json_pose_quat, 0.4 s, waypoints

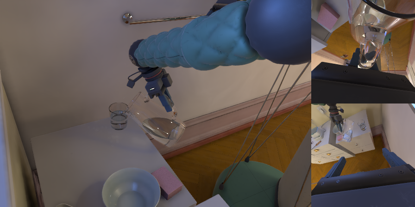R 503 -17 376, 30 69 -66, 83 -52 -18, 110. L 506 441 195, -50 -11 -86, 20 -98 1, 21. Camera 285 1101 684, 31 -76 -57, -90 -43 8
{"right": {"position": [0.503, -0.017, 0.376], "rotation": [0.267, -0.813, -0.408, -0.316], "gripper": 0.110}, "left": {"position": [0.506, 0.441, 0.195], "rotation": [0.030, 0.960, 0.098, -0.262], "gripper": 0.021}}

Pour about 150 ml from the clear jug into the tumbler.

{"right": {"rotation": [0.267, -0.813, -0.408, -0.317]}, "left": {"position": [0.437, 0.499, 0.209], "rotation": [0.066, 0.936, 0.238, -0.251], "gripper": 0.000}}
